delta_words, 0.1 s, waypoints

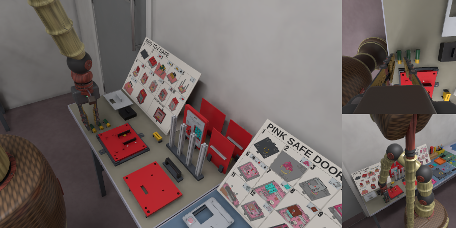R -290 670 732, 0 100 -1, 82 0 58, 27. Base. Camera 1514, 4 63 77, 100 -7 0

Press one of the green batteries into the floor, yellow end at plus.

R up 1 tipaway 0 open 1 B500500500
